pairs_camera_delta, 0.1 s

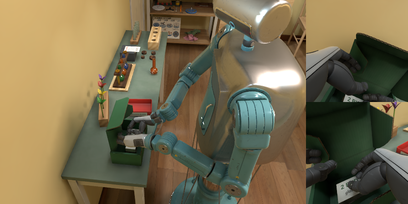R -104 168 1134, -49 87 -2, -69 -38 61, 17, tips 15 31 124, 21 63 125, 4 63 125. L -117 139 1050, -38 -18 91, 91 -27 32, 37, tips 15 -22 124, 21 -73 125, 5 -74 125. Base. Camera 962, 0 -74 -67

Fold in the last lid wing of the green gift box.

R: position x=+1 y=+6 z=+6 rotation rx=+0.0 ry=+0.6 rz=-0.5 grip=+5 thumb thumb_x=+0 thumb_y=+0 thumb_z=+0 index index_x=+0 index_y=+0 index_z=+0 middle middle_x=-2 middle_y=+11 middle_z=+4 | L: position x=-1 y=+0 z=+1 rotation rx=+0.1 ry=+0.1 rz=+0.0 grip=+3 thumb thumb_x=+0 thumb_y=+3 thumb_z=+1 index index_x=+0 index_y=-1 index_z=+0 middle middle_x=+0 middle_y=+0 middle_z=+0 | base forward=+0 left=+0 turn_left=+0.0
